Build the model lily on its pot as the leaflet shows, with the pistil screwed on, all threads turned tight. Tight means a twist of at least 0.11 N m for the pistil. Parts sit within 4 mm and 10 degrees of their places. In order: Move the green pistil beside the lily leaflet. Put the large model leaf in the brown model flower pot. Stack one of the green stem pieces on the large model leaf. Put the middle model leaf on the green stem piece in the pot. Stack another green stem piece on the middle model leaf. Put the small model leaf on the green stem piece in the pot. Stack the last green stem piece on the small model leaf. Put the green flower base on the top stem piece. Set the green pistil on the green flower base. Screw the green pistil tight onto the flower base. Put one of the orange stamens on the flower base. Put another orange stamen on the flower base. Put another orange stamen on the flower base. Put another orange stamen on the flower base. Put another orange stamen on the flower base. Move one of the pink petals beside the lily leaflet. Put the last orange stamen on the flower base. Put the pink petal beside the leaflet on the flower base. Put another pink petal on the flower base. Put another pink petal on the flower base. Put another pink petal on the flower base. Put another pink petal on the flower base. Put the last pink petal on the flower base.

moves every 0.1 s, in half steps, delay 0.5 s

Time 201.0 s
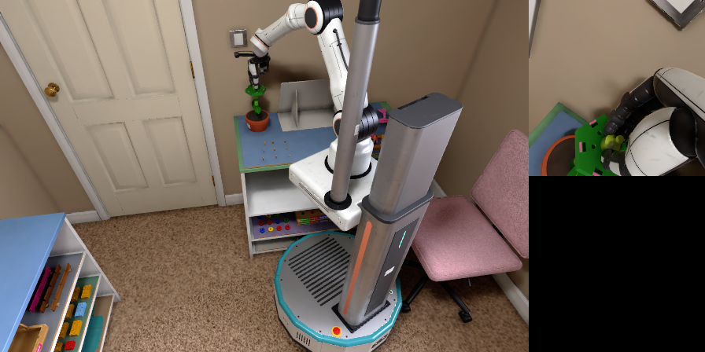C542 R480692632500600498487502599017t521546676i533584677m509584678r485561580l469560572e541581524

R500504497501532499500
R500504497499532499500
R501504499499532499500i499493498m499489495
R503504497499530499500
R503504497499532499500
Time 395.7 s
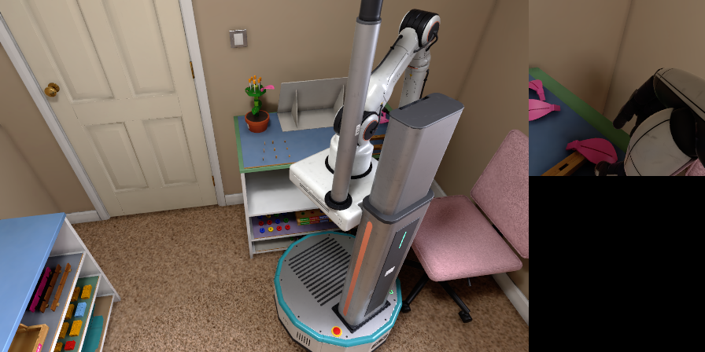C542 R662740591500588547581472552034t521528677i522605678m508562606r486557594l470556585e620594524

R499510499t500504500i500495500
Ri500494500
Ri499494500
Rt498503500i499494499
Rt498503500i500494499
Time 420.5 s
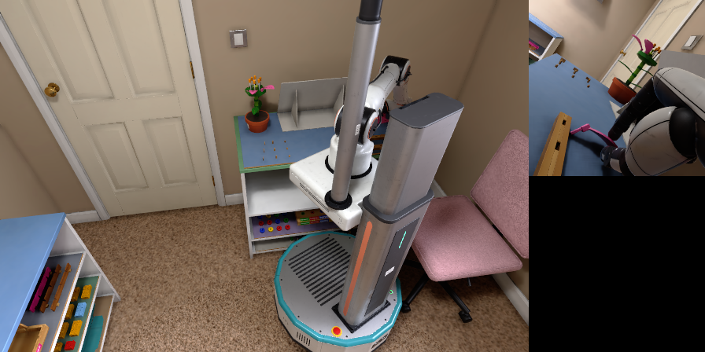C542 R598747610442581499419442501001t521550676i523582678m509562606r486557593l469555585e620642554

R504502498
R501500499
hold
hold
R500498497t500497500i499505500
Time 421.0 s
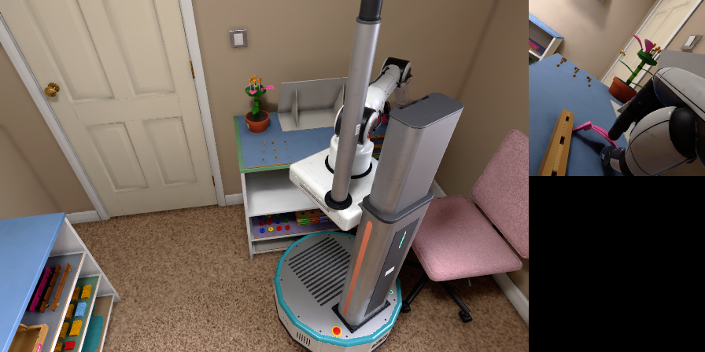C542 R600748610442581499419442501001t521550676i523583678m509562606r486557594l470555585e621644553

R500496497
R501494499t500493500i498510500
R503492497t500494500i499506500
R504490498i499503500
R504486498t500497500i500501500
R506474500t500496500i500504500
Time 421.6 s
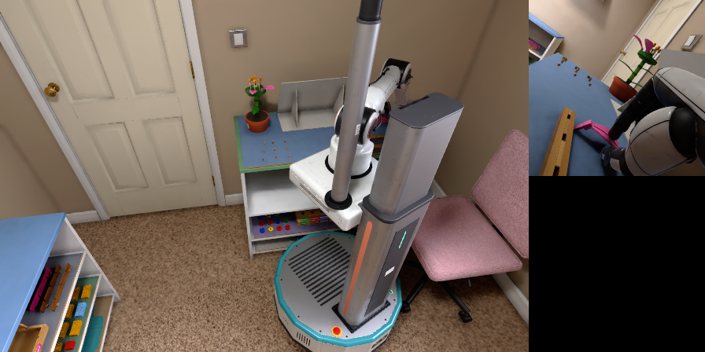C542 R601748610442581499419442501004t521548676i522585678m509562606r486557594l470555585e621644553

R504462498500498497500t500496500
R493460502495498479500
R478466507488496462500t500498500i499503500
R469470507486494453500t500493500i499508500
R468476509486496450500t500491500i500510500
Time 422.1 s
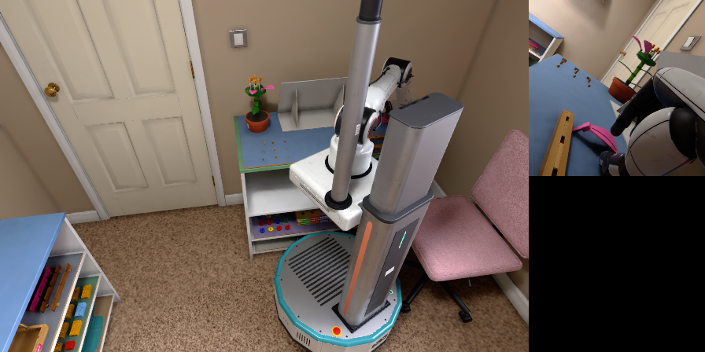C542 R602745610442581499419442501014t521541676i522591678m509562606r486557594l470555585e622642553

R465480509488496451500
R466486507489496455500
R473492506494496465500
R483498504496496478500
R492500500498498490500
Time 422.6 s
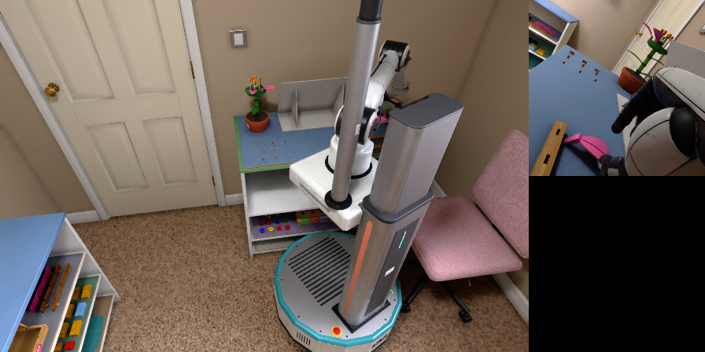C542 R599738611467594490406467502025t521534676i521599678m509562606r486557594l470555585e610619553

hold
hold
hold
hold
R500496497
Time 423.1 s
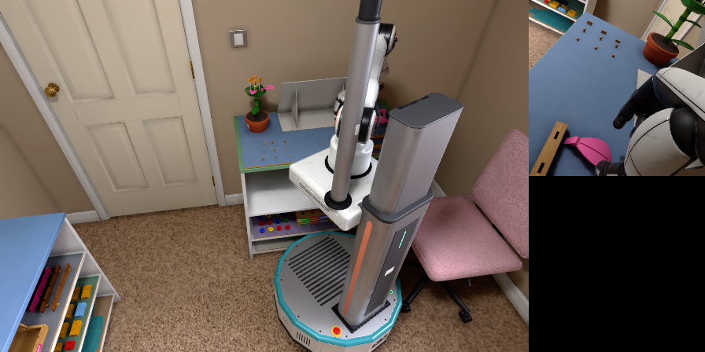C542 R595736612498598482400498500033t521529676i522605678m509562605r486557594l470555585e599610553

hold
hold
hold
R500520497501500499500
R500542497
R500548497
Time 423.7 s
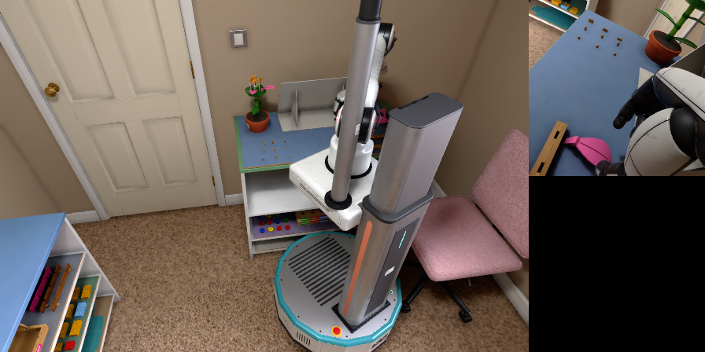C542 R595736612499598482400499500033t521529676i522605678m509562605r486557594l470555585e598610553

R500538500
R500530497
R500520497
R499510499
R499500499
hold
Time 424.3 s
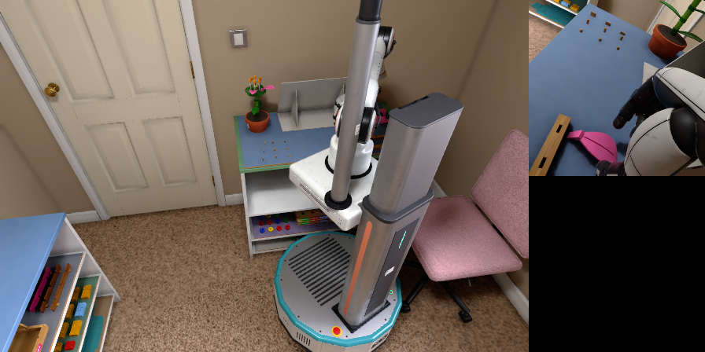C542 R595744612499598482400499500033t521529676i522605678m509562605r486557594l470555585e600615556

Rt501503500i500498500
Rt501506500i500496500
Rt500505500
Rt500504500i500496500
Rt500503500i500496500
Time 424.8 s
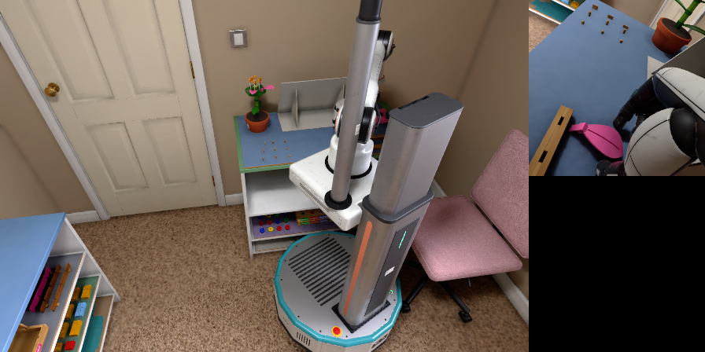C542 R595749612499598482400499500033t521529676i522605678m509562605r486557594l470555585e600617557

Rt500503500i499496500
Rt500503500i499496500
Rt500504500i500495500
Rt500501499i500497499m500500499r500500499
Rt500502499m500500497r500501497l500501497
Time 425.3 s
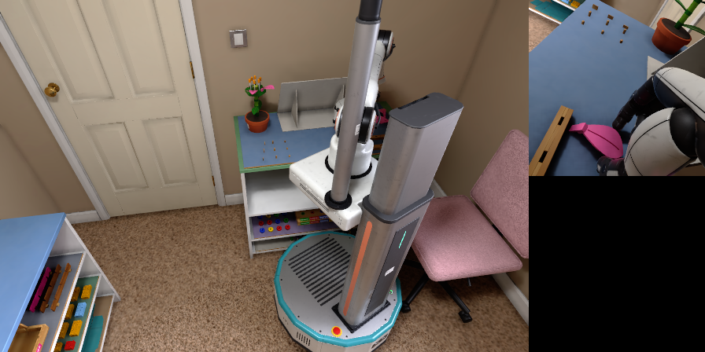C542 R595749612499598482400499500025t521535676i522601678m509562605r486557594l470555585e600617557

R500496497t500504499i500496499m500500496r500500496
R500486497m500500496r500500496l501501497
R499472499m500500496r500501497l501501497
R499462499
R500460497
R500474497
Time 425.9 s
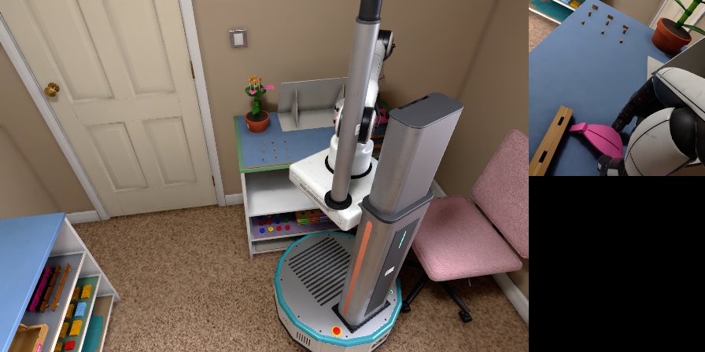C542 R595749612499598482400499500022t521536676i522597678m509562604r486557593l470555584e600617557

hold
R499498499
hold
hold
hold
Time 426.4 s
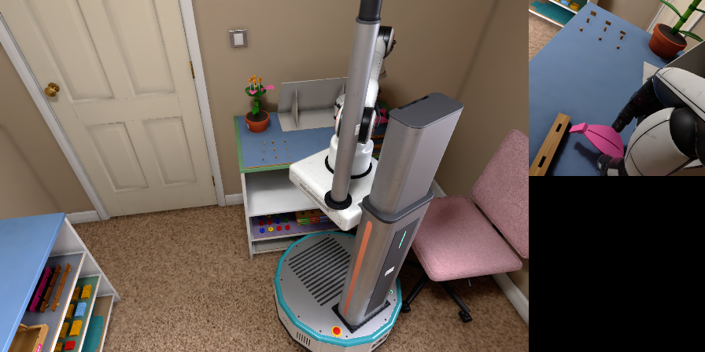C542 R595741612500599483400500499021t521537676i521597678m509562598r486558588l470557580e599612554

R500454494513512506500
R501410493526524513500
R501388490533532514500
R494392492533534514500
R490390493536534511500
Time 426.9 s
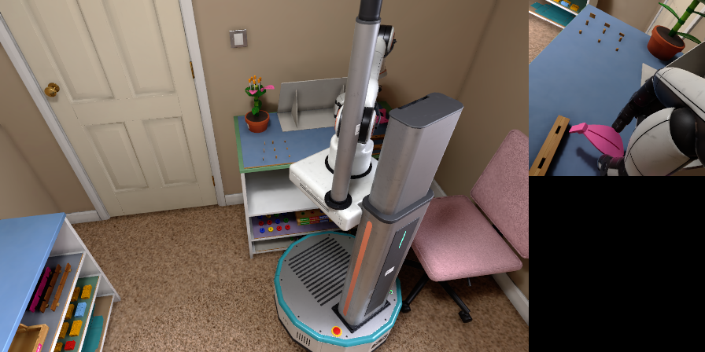C542 R595741612500598482400499500021t521537676i521597678m509562598r486558588l470557580e599612554

R485390492541532508500
R478398494540530504500
R473398497541530499500
R467400497542528492500
R463402499543524488500
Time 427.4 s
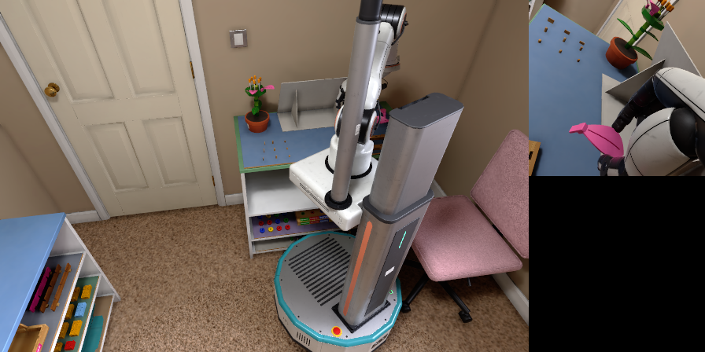C542 R593713613488598514404485525021t521537676i521597678m509562598r486558588l470557580e597586532

R458406502542520484500
R452408505542518481500
R445412507540514477500
R441416511537510474500
R437420513531506474500
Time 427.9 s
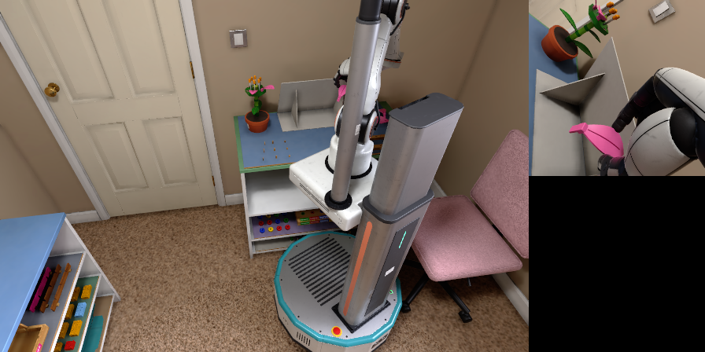C542 R586685615501585553413475542021t521537676i521597678m509562598r486558588l470557580e581568502

R436426515527504476500
R434432516521502476500
R433438520517500478500
R426440525510500482500
R418440528505498488500
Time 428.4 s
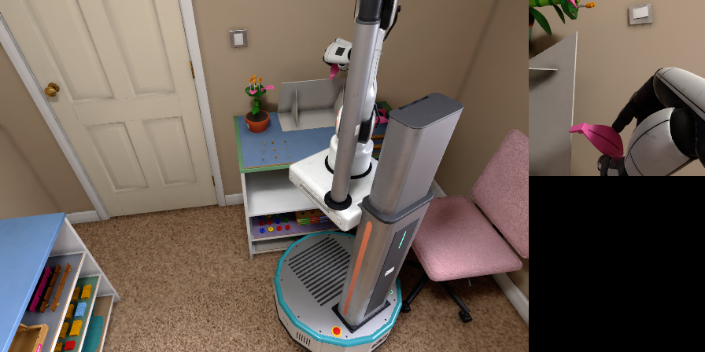C542 R573660620526559577413479545021t521537676i521597678m509562598r486558588l470557580e568565476

R409444529498496493500
R405452530491494498500
R398458535489490501500
R397468536486488501500
R394480536483490501500
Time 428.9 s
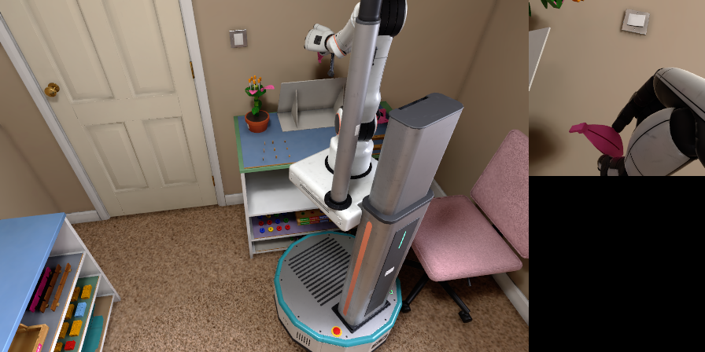C542 R555642626537543582411490545021t521537676i521597678m509562598r486558588l470557580e571566468

R391492537482490500500
R389506537480490501500
R393518535479490500500
R398530535476488500500
R403540533473486503500
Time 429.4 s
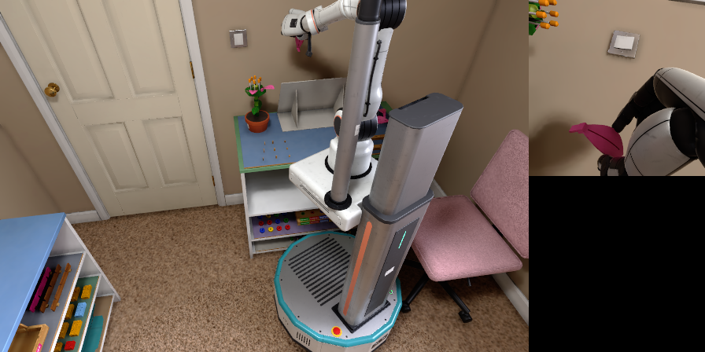C542 R529633635533552578409497540021t521537676i521597678m509562598r486558588l470557580e570565479

R412554531472482507500
R426566531472478510500
R442576528475478513500
R453586525475478515500
R467594521475482515500
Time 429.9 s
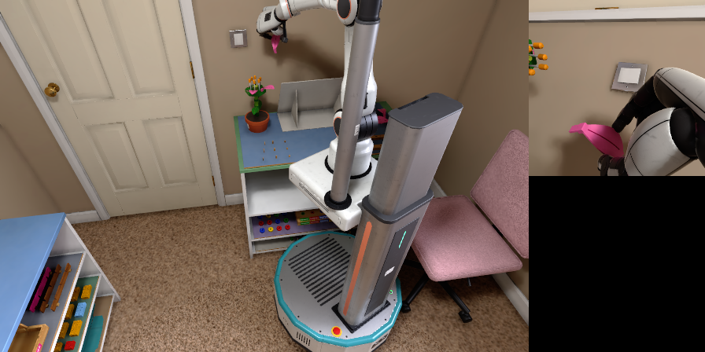C542 R501641644528569567406507532021t521537676i521597678m509562598r486558588l470557579e560568502

R481594518477486517500
R494584513480490517500
R503564508487492515500
R506536505
R506514503
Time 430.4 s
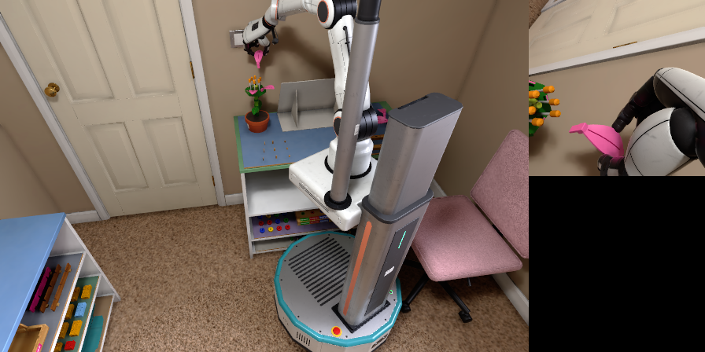C542 R484661649512585552401505514021t521537676i521597678m509562598r486558588l470557579e552576521

hold
hold
hold
R503498500
R503498500
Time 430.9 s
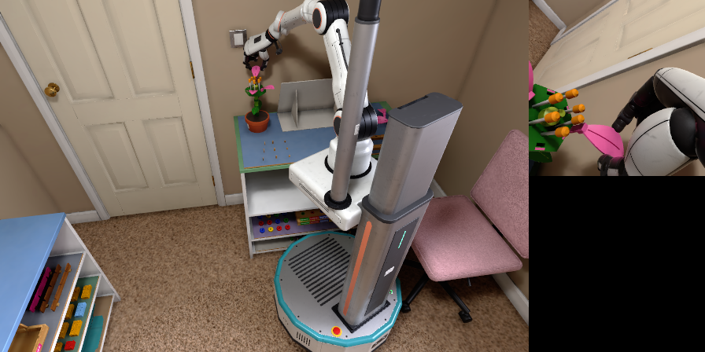C542 R481678650499591541400496507021t521537676i521597678m509562598r486558588l470557579e550585534

R506498500
hold
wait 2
R503508497499502499500t499504499i500495499m500500499r500501498l500500499
R506518497497502497500i501494499m500501498r500501497l500500498
R506520497t500505499m500501497l500500498
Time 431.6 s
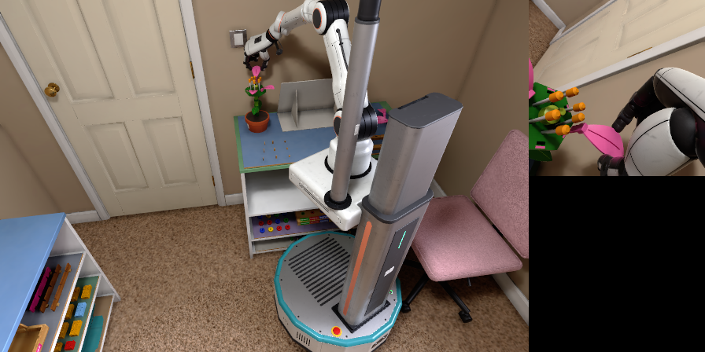C542 R482678650500591541400496507021t521537676i521597678m509562598r486558588l470557579e550585534

R503514497r500501498l500500498
R500510500m500500498
R497510503
R497510503
R500508497
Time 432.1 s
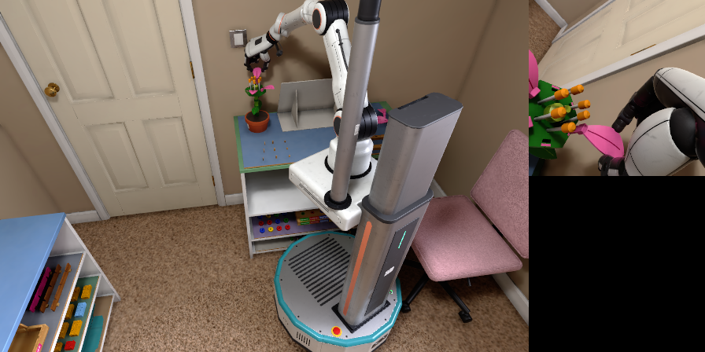C542 R483681650501592539400498508021t520537676i522597678m509563596r486559586l469557578e550585535

hold
hold
hold
hold
hold
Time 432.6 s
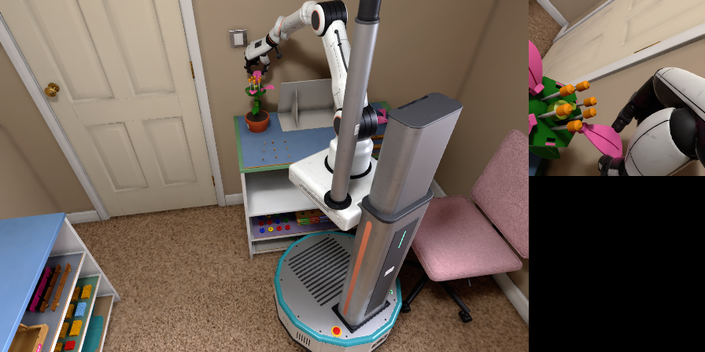C542 R482685651501592539400498508021t521537676i522597678m509563594r486559585l469557577e549587536

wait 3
R500488497
R500478497
R501472499
R501476499
R501484499t502505499i500495499r499500499l501501499
hold
hold
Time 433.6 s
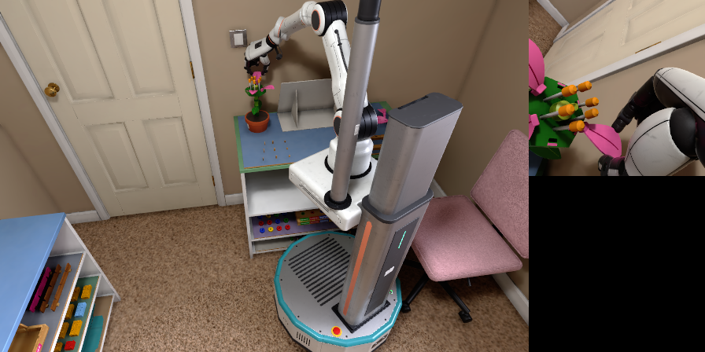C542 R482683650501592539400498508021t521537676i522597678m509563594r486559585l469557577e550586536

hold
R499496499502504489500
R496494496507510477500
R491492495510514474500
R494492495513516474500
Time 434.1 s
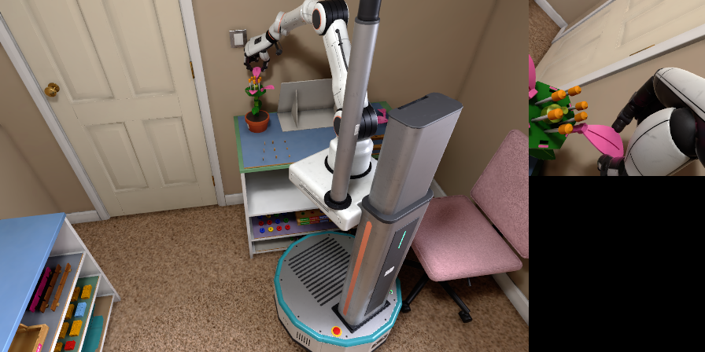C542 R482679650501592539400498508021t522537676i521597678m509563594r485559584l470558576e550585535

R496492496516516477500
R494492495517516481500
R494492495518516486500
R496494496518516489500
R498496496518512492500t500505499
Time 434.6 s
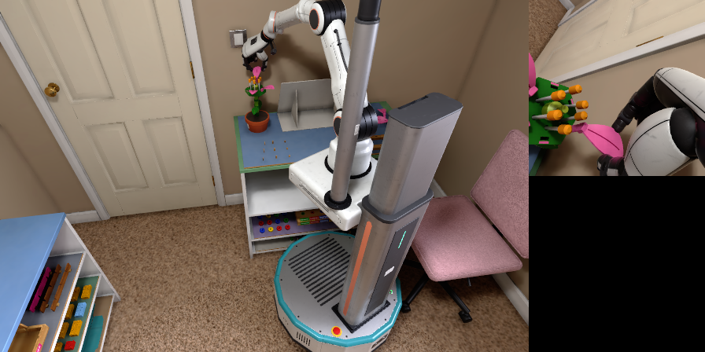C542 R482679651518588543402512516021t522537676i521597678m509563594r485559584l469558576e545584532

R498494496520510496500
R501492496521506498500
R500494494521502500500
R503494494519498506500
R503492494515492511500
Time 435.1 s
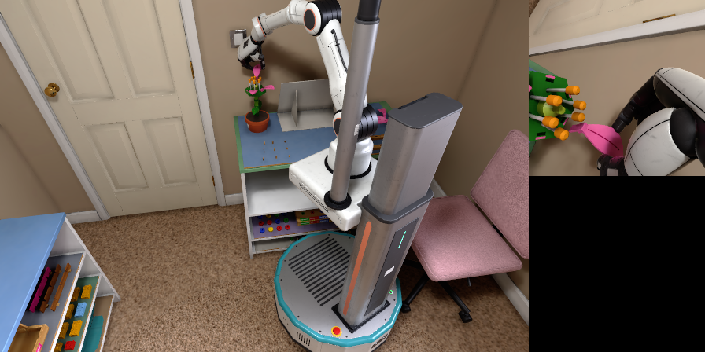C542 R482677650535579551407522531021t522537676i521597678m509563594r485559584l469558576e542583528

R505492494509488517500
R508492497505486518500
R510494501504484520500t499505499
R509498502501482523500
R511508499496478526500
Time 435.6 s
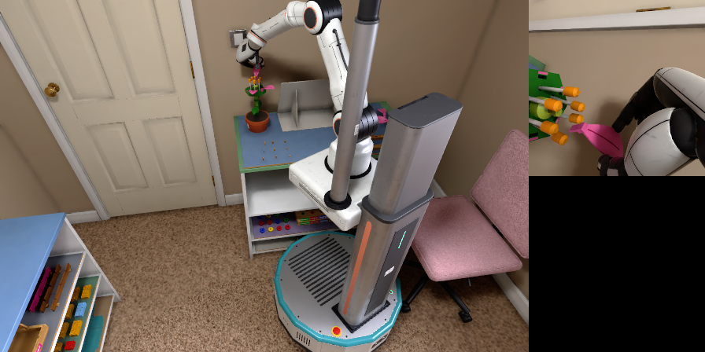C542 R481675650536568563408513538021t522537676i521597678m509563594r485559584l469558576e543579522

R510510498491480522500
R508510500487484515500
R503504503486488506500
R503504503483490501500
R501504501484492497500
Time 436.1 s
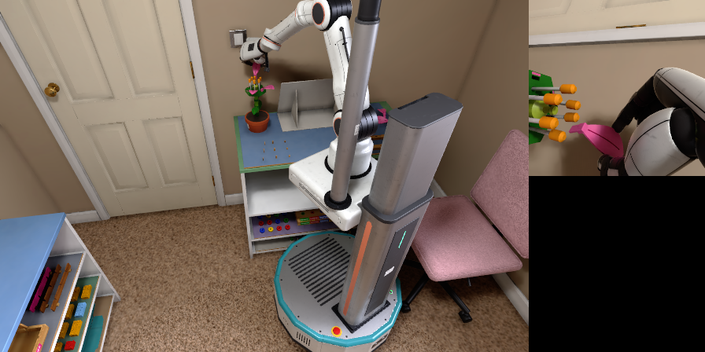C542 R481674650513570570403494524021t521537676i521597678m509563594r485559584l469558576e550576521

R503504503484494494500
R501502501485494492500
R501500501488496492500
R501500499493500493500
hold
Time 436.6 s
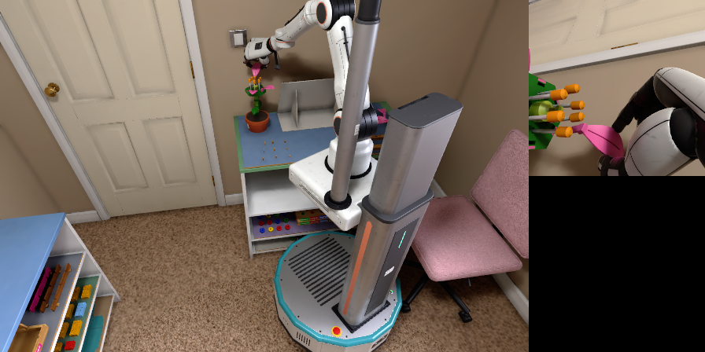C542 R481677650498579561401489511021t521537676i521597678m509563594r485559584l469558576e552579526

hold
hold
R501496501490498502500
R501494501483498504500
R503496503482498502500
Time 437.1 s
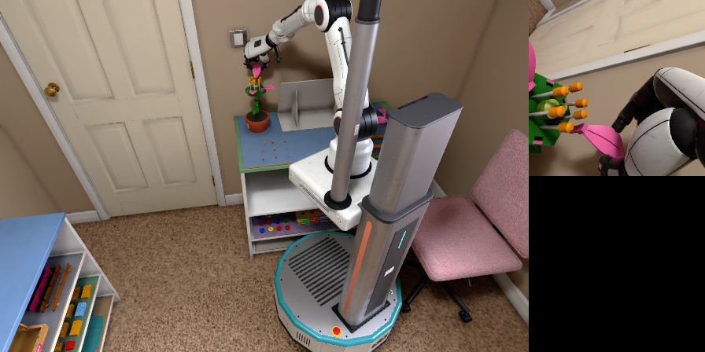C542 R482679650502585552400496509021t521537676i521597678m509563594r485559584l469558576e551581529

R501496501483498501500
hold
R503498500
hold
hold
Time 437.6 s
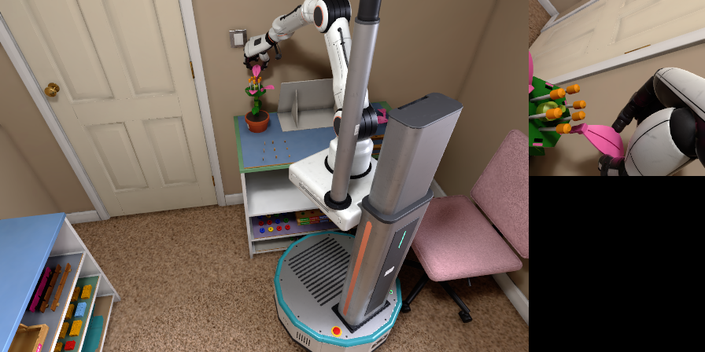C542 R482678650500589545400496509021t521537676i521597678m509563594r485559584l469558576e550583532

R504508496
R505518494497500500500
R505520494
R503514497500500500500
R499512501
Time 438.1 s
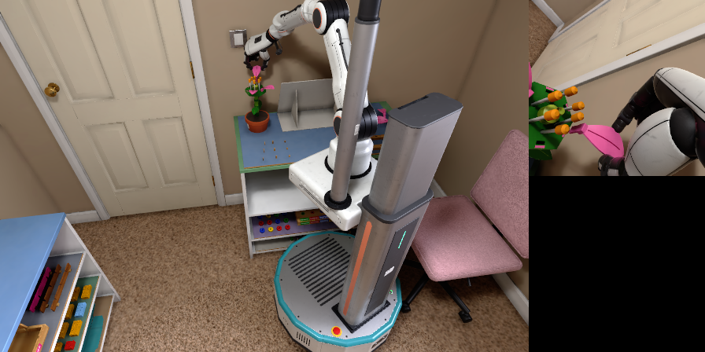C542 R482678650500592540400497508021t521537676i521597678m509563594r485559584l469558576e550585534

R496510504
R497510503
R501506499
R503502497
R503500497
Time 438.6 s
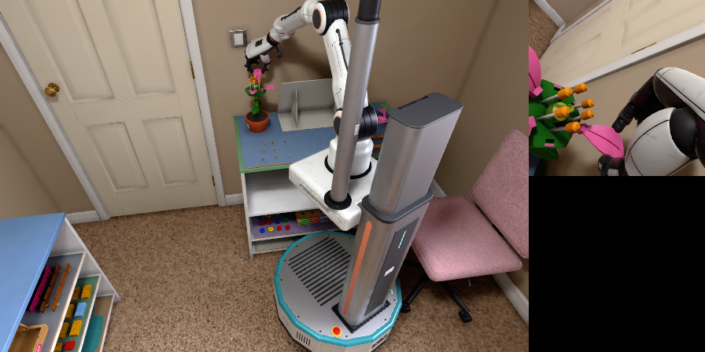C542 R482683650500592539400497508021t521537676i521597678m509563594r485559584l469558576e550586535

hold
R501498499
R501498499
R501502496
R501508496
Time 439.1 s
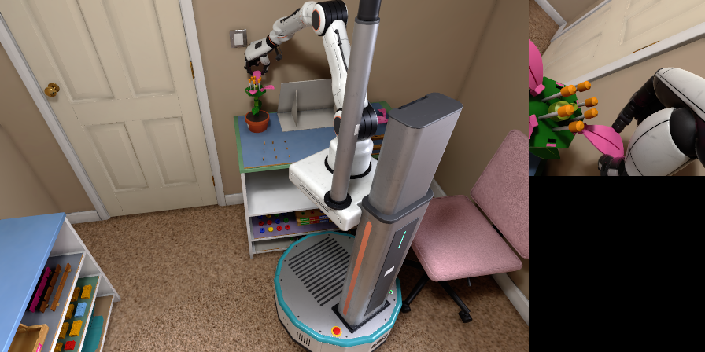C542 R482685650500592539400497508021t521537676i521597678m509563594r485559584l469558576e550586536

R501510496
R501510496t501504500i501496500
R500506497t500501500i500499500
Rt500499500i500501500l500500501
Rt500499500l500500501
R503500497t501498500i500502500l501500500
